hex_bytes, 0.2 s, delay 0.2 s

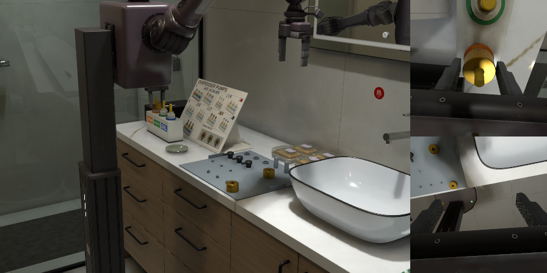R 283 247 1658, 0 100 0, 44 0 -90, 110. L -242 601 2526, 0 100 0, -85 0 -52, 52. Base. Camera 746, 0 29 96, 100 0 0

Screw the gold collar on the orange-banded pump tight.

8008008008008008000008008008008008008009CA800800800
